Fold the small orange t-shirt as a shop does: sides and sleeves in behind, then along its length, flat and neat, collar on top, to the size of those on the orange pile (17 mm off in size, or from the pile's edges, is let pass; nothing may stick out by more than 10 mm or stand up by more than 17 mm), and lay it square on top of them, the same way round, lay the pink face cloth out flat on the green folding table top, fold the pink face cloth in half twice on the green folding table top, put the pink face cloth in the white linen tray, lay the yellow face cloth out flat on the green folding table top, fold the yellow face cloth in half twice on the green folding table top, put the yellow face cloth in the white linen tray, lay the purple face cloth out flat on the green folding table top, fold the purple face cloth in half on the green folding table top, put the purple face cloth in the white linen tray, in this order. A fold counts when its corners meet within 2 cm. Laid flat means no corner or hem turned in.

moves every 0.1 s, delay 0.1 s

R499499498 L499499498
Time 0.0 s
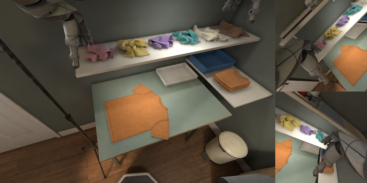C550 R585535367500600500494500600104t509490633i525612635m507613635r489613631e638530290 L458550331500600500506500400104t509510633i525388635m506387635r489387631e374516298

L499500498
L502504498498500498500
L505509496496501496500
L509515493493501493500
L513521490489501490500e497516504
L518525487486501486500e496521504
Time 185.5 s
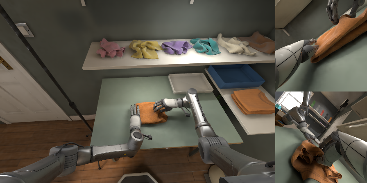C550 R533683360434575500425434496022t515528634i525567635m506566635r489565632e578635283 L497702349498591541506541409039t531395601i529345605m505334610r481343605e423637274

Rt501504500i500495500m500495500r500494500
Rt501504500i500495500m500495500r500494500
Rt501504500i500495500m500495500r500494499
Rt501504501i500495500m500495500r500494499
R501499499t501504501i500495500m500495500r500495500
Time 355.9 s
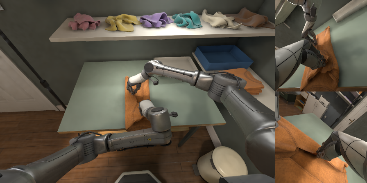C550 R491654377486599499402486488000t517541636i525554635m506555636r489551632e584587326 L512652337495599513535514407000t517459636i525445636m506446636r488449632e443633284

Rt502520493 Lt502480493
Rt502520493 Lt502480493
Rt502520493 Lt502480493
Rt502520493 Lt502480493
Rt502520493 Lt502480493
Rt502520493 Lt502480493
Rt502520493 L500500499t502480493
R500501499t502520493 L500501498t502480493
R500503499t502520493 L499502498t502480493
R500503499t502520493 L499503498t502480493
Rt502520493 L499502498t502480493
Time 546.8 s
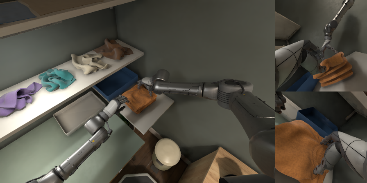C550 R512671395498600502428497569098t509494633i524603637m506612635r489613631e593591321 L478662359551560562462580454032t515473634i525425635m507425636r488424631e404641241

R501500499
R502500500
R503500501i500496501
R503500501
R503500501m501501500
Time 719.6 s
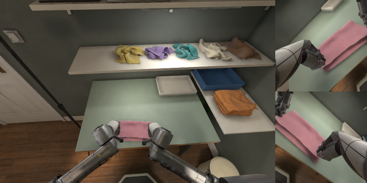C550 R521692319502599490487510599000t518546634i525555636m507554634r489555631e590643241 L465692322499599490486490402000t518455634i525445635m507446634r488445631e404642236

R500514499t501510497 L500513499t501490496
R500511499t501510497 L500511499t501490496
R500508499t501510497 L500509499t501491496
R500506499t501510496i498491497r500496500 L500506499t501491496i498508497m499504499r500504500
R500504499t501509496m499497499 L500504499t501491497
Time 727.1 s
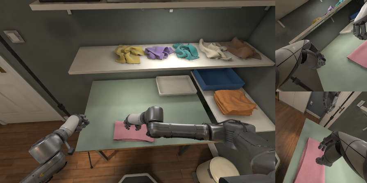C550 R489681327496600501404496527034t514525635i525575636m507576635r489576631e599620295 L424661326512591541475542413000t518454634i525445636m506447634r488445631e373617206

R459509509500488495500 Lt501491497
R458511508500489494500e448487533 Lt501491497
R463512507500490495500e450487526 Lt501491496
R470513506500491496500e456491517 Lt501491496
R480516503500494497500 Lt501491497
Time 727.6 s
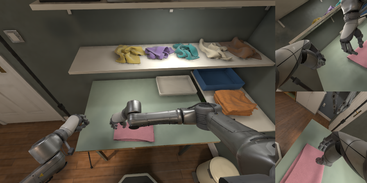C550 R468687332506600500400506505034t514525635i525575636m507576635r489576631e573614312 L425661325512591541475542413000t518454634i525445636m506447634r488445631e373617206

R490517501 Lt501491497
R498517500 Lt501491497
R501516499 Lt501491497
R501514499 Lt501491497
R501512499 Lt501491497
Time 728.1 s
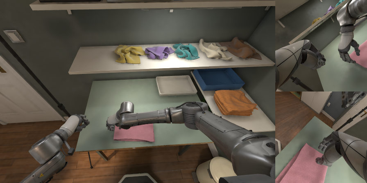C550 R462696333509600500400509500034t514525635i525575636m507576635r489576631e562616313 L425661325512591541475542413000t518454633i525445636m506447634r488445631e373617206

R501509499 Lt501491497
R501506499 Lt501491497
R501503499 Lt501491497
R501502499 Lt501491496
Lt501491496
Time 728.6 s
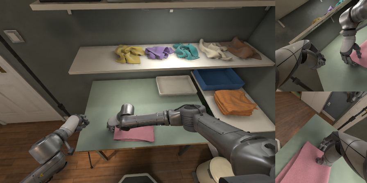C550 R462702333509600500400509500034t514525635i525575636m507576635r489576631e561617311 L425661325512591541475542413000t518454634i525445636m506447634r488445631e373617206

Rt500500499 Lt501491497
Ri500501499 Lt501491497
Lt501491497
Rt500501500 Lt501491497
R503500499t500503500i500497500m500497500r500497500 Lt501491497
R505501499t501504500m500495500r500495500 Lt501491497
R507502499r500495500 Lt501491497
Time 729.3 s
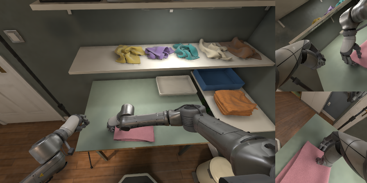C550 R462702333509600500400509500032t515526634i525574635m507574635r489575631e561617311 L425661325512591541475542413000t518454634i525445636m506447634r488445631e373617206

R507501499t500503500i500497500m500495500r500495500 Lt501491497
R508501499t500502501i500496500m500495500r500495500 Lt501491497
R508501498t500501501m500495500r500495500 Lt501491496
R507501498t500501501i500496500m500494500r500495500 Lt501491496
Rt500501501i500496500m500495500r500495500 Lt501491497
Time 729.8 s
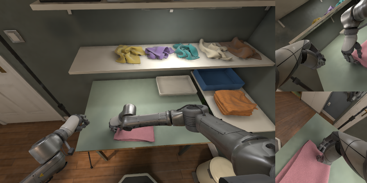C550 R465702333509600501400509500018t516535633i525570635m507568636r489566631e563617311 L425661325512591541475542413000t518454633i525445636m506447634r488445631e373617206

Rt500500501i500496500m500494499r500495500 Lt501491497
Rt500501501i500496500m500494499r500495500 Lt501491497
Rt500502500i500496500m500494499r500495500 Lt501491497
Rt500503501i500495500m500495500r500494500 Lt501491497
Rt501503500i500495500m500494500r500494500 Lt501491497
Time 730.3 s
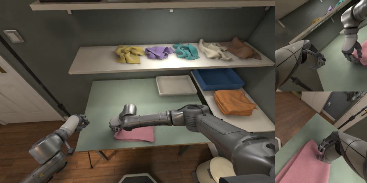C550 R466702334509600501400509500009t516537634i525564635m507560636r489559632e564617311 L425661325512591541475542413000t518454634i525445636m506447634r488445631e373617206

Rt501504500i500495500m500494499r500494500 Lt501491497
Rt501506500i500494500m500493499r500495499 Lt501491497
Rt500501500i499494500m500492499 Lt501491496
Ri499493499m499497498 Lt501491496
Rt501504499i499493499m499495498 Lt501491497
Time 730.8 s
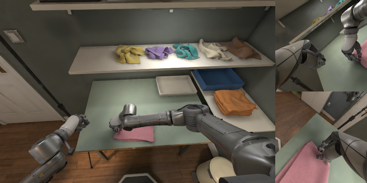C550 R465702334509600501400509500004t516538635i526559637m507557638r489552631e564617311 L425661326512591541475542413000t518454634i525445636m506447634r488445631e373617206

Rt501510498i499495498m499494497 Lt501491497
Rt502514496i498493497m500493497 Lt501491497
R504500499t502517495i498493497m500493497 Lt501491497
R504495499t502517495 Lt501491497
R503490499t502517495 Lt501491497
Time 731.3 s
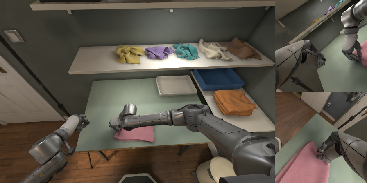C550 R466701333509600500400509500001t516538635i524554636m507556637r489552631e564617311 L425661326512591541475542413000t518454634i525445636m506447634r488445631e373617206

R503487499t502518495m499493497 Lt501491497
R503486499t502518495 Lt501491497
R502486499t502518495 Lt501491497
R502489499t502518494i499493497m499493496 Lt501491496
Rt502518494 Lt501491496
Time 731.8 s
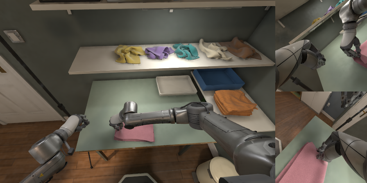C550 R467695333509600500400509500001t516538636i524554636m507555637r489551631e567615313 L425661325512591541475542413000t518454634i525445636m506447634r488445631e373617206

Rt502518494 Lt501491497
Rt502518495 Lt501491497
Rt502518495 Lt501491497
R501499499t502518495 Lt501491497
Rt502518494 Lt501491497
Rt502518494 Lt501491497
Rt502518494 Lt501491497
Rt502518494 Lt501491497
Rt502518494 Lt501491496
Rt502518495 Lt501491496
Rt502518495 Lt501491497
Rt502518495 Lt501491497
R501499499500499501500t502518494 Lt501491497
R502501499500499504500t502518494 Lt501491497
R504503499500500507500t502518494 Lt501491497
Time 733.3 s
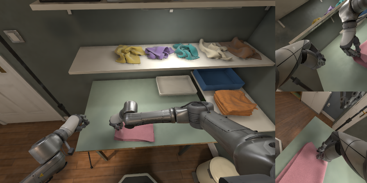C550 R467694333509600500400509500000t516538636i525554636m507555637r489551631e568615313 L425661325512591541475542413000t518454633i525445636m506447634r488445631e373617206

R506506500500500509500t502518494 Lt501491497
R506508500500500511500t502518494 Lt501491497
R506510499499500511500t502518495 Lt501491497
R506509499500500509500t502518495 Lt501491496
R504507499500500506500t502518495 Lt501491496
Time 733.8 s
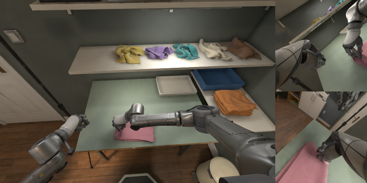C550 R468698333492600500400492499000t516538635i525554636m507555637r489551631e574617309 L425661325512591541475542413000t518454634i525445636m506447634r488445631e373617206

R503505499500500503500t502518494 Lt501491497
Rt502518494 Lt501491497
Rt502518494 Lt501491497
Rt502518494 Lt501491497
Rt502518494 Lt501491497
Rt502517495 Lt501491497
R500501499t501509497i500503501m500500498r500507501 Lt501491497
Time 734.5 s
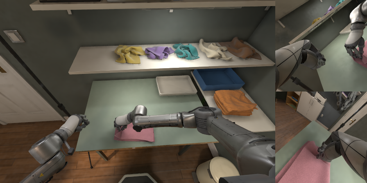C550 R469700333486599500401486499000t516539635i525554636m507555637r489551631e576618308 L425661326512591541475542413000t518454634i525445636m506447634r488445631e373617206

R497501499t499494499i500515501m500512499r500516501 Lt501491497
R495501499t497484499i500522501m500526501r500526501 Lt501491496
R495500498t497481499i500521499m500521499r500519500 Lt501491496
R496499498t497482499i500514498r500510499 Lt501491497
R497499499t498486499r500506499 Lt501491497
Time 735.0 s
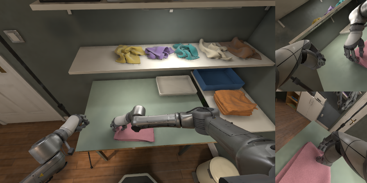C550 R467700333486599500401486499035t515527634i525577636m507579636r489577632e574619308 L425661325512591541475542413000t518454633i525445636m506447634r488445631e373617206

R498500499t498489500i499502500 Lt501491497
R498500499 Lt501491497
Lt501491497
Ri500499500 Lt501491497
R501501499500500497500t499497501 Lt501491497
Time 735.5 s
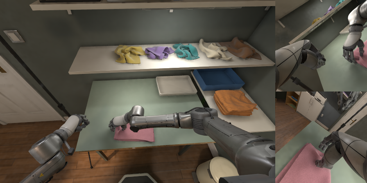C550 R465700333487599500401487499047t513518633i524581636m507580635r488581631e572619308 L425661325512591541475542413000t518454634i525445636m506447634r488445631e373617206

R500502499500500493500t500498501 Lt501491497
R499502499500500491500 Lt501491497
R499502499500500490500t500498501 Lt501491496
R499502499500500490500 Lt501491496
R499502499501500492500t500498501 Lt501491497
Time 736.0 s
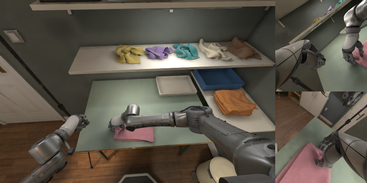C550 R465701333499600499400499499045t513519634i525580636m507580635r488581631e567618310 L425661326512591541475542413000t518454634i525445636m506447634r488445631e373617206

R501501499501500495500 Lt501491497
Rt500499500 Lt501491497
Lt501491497
Lt501491497
Lt501491497
R501495499t500499500 Lt501491497
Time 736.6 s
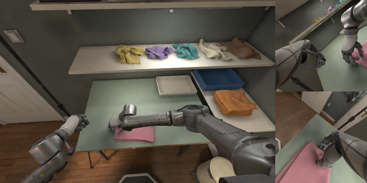C550 R465702333508600500400508499044t514520634i525581636m507580635r488581631e564618311 L425661325512591541475542413000t518454634i525445636m506447634r488445631e373617206

R502490499i500500499 Lt501491497
R502487500 Lt501491496
R502487499t500501500 Lt501491496
R502487499 Lt501491497
R502488499i500500501 Lt501491497
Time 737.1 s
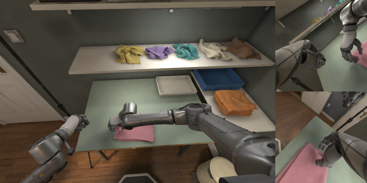C550 R465697333508600500400508499044t514520634i525580635m507580635r488581631e566616312 L425661325512591541475542413000t518454633i525445636m506447634r488445631e373617206

R502492500t500501500 Lt501491497
Lt501491497
Lt501491497
Lt501491497
Lt501491497
Lt501491497
Rt500502500i500498500m500498500r500498500 Lt501491496
R500501499t500504500i500497500m500499500 Lt501491496
R499504499t501508499i500495499m500498500r500498500 Lt501491497
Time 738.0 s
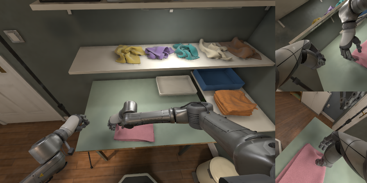C550 R466694333508600500400508499043t514521634i525580636m507580635r488581631e567615313 L425661325512591541475542413000t518454634i525445636m506447634r488445631e373617206

R498506499500500499500t500501500i500499500 Lt500491497
R497507499 Lt501491497
R498508500500500499500 Lt501491497
R498508500500500499500 Lt501491497
R498506500t500499500 Lt501491497
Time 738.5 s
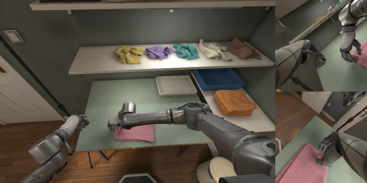C550 R464698333509600500400509499037t514524634i525577636m507578635r489579631e564616312 L425661325512591541475542413000t518454633i525445636m506447634r488445631e373617206

R499504500 Lt501491497
R500504499 Lt501491497
R501504499 Lt501491496
R501503499 Lt501491496
R501502499 Lt501491497
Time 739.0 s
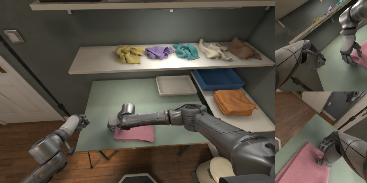C550 R463701333510600500400510499038t514523634i525577636m507578635r489579631e562617311 L425661325512591541475542413000t518454634i525445636m506447634r488445631e373617206

R501501499 Lt500491497
Lt501491497
Ri500501500 Lt501491497
Lt501491497
Rt500502500i500498500m500498500r500499500 Lt501491497
R503501499t501505500i500495500m500495500r500495500 Lt501491497
R505502499i500494500 Lt501491497
R507503499t501505500i500493500m500495500r500495500 Lt501491496
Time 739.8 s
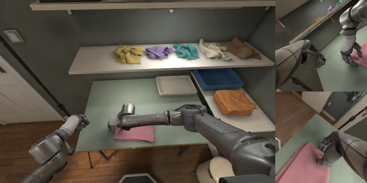C550 R463702334509600500400509499036t514524634i525577636m507576635r489577631e561617311 L425661325512591541475542413000t518454634i525445636m506447634r488445631e373617206

R507503499t501505500i500493499m500495500r500495500 Lt501491496
R508503499500500499500t501505500i500491499m500495500r500495500 Lt501491497
R509503499t501505500i500491499m500495500r500495500 Lt500491497
R508502499t501504500i500494500m500495500r500495500 Lt501491497
R507502498t500502500i500495500m500495500r500495500 Lt501491497
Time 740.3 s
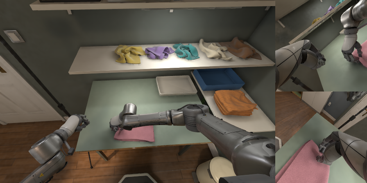C550 R466702334510600500400510499020t516532634i525568636m507568635r489569631e564617311 L425661325512591541475542413000t518454634i525445636m506447634r488445631e373617206

Rt500502501i500494500m500494500r500495500 Lt501491497
Rt500501501i500493500m500494500r500495500 Lt501491497
Rt500502500i499492499m500494499r500495500 Lt501491497
Rt501504500i499491499m500493499r500495500 Lt501491497
Rt501505500i499491498m500494499r500495500 Lt501491496
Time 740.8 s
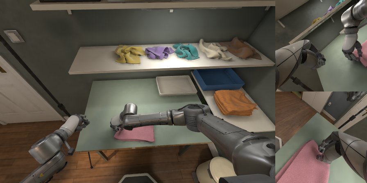C550 R467702334510600500400510499008t516537634i525561637m507560636r489561631e565617311 L425661325512591541475542413000t518454634i525445636m506447634r488445631e373617206

Ri499496498m500494499r500495500 Lt501491496
Rt500501499m499493499r500494500 Lt501491497
Rt501505499i499495499m499497499r500494500 Lt500491497
Rt501509498i499493499m499496498 Lt500491497
Rt501514496i499491497m500496496 Lt501491497
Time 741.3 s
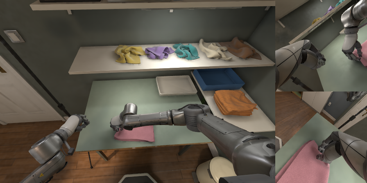C550 R467702334510600500400510499005t516537635i525558636m507557637r489553632e565617311 L425661326512591541475542413000t518454634i525445636m506447634r488445631e373617206

Rt502515496i498491497m500494497 Lt501491497
Rt502515496 Lt501491497
Rt502514496i498491497 Lt501491497
R504499499t502515496 Lt501491497
R505493499t502515495 Lt501491496
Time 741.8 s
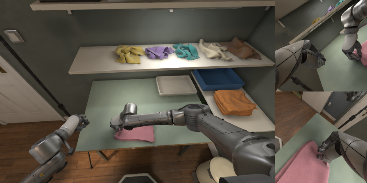C550 R467702334510600500400510499002t516539635i525556636m507557637r489552632e565617311 L425661326512591541475542413000t518454634i525445636m506447634r488445631e373617206

R504488499t502515496i498491497m499493497e506493506 Lt501491496
R503485499t502515495 Lt500491497
R503485499t502515495 Lt500491497
R503485499t502515495i498491497 Lt500491497
R502489499t502516495 Lt501491497
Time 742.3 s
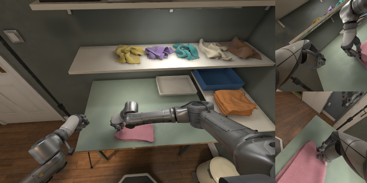C550 R468695334510600500400510499001t516539635i525555636m506556636r489551632e568614313 L425661325512591541475542413000t518454634i525445636m506447634r488445631e373617206

R501495499t502516495 Lt501491497
Rt502516495 Lt501491497
Rt502516495 Lt501491497
Rt502516495 Lt501491496
Rt502516495 Lt501491496
Rt502516495 Lt500491497
R503496499500500501500t502516495 Lt500492497
R506492499500500502500t502516495 Lt500491497
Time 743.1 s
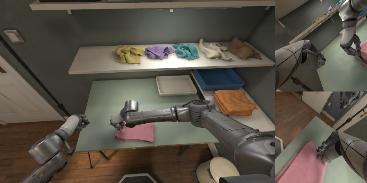C550 R469693334510600500400510499001t516539635i525555636m506556636r489551632e569613314 L425661325512591541475542413000t518454633i525445636m506447634r488445631e373617206

R510489499500501504500t502516495 Lt501491497
R514486499500501505500t502516495 Lt501491497
R516485498500500506500t502516495 Lt501491497
R516486498500500506500t502515495 Lt501491497
R516488499500501505500t502515495 Lt501491497
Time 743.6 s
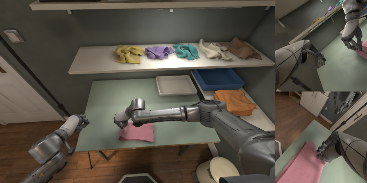C550 R474687333502600500400502500001t517539635i525555636m506556637r489551632e579612313 L425661325512591541475542413000t518454634i525445636m506447634r488445631e373617206

R517490499500501505500t502515495 Lt501491497
R519492498500500506500t502515495 Lt501491496
R520492498500500506500t502515495 Lt501491496
R520492498500500505500t502515495 Lt500492497
R521493498499500505500t502515495 Lt500492497
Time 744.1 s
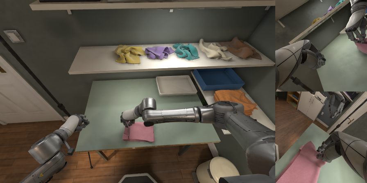C550 R484681333491600501400491501001t517539635i525555636m506556637r489551632e592610309 L424661325512591541475542413000t518454633i525445636m506447634r488445631e373617206

R521495498499500505500t502515495 Lt500491497
R521495498500500505500t502515496 Lt501491497
R521496497500500506500t502515496 Lt501491497
R521498497500500506500t502515496 Lt501491497
R521500497500499506500t502515495 Lt500491497
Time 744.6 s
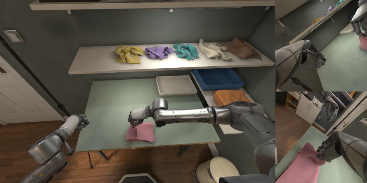C550 R494679332481598500402481501000t517539635i526555636m506556637r489551632e605605306 L424661325512591541475542413000t518454633i525445636m506447634r488445631e373617206

R521502497500499507500t502515495m500493497 Lt500491497
R520503498500500507500t502515495 Lt501491497
R517504498500500506500t502515495 Lt501491497
R514504497499500505500t502515495 Lt501491497
R511503497499500504500t502515495e499477516 Lt501491497
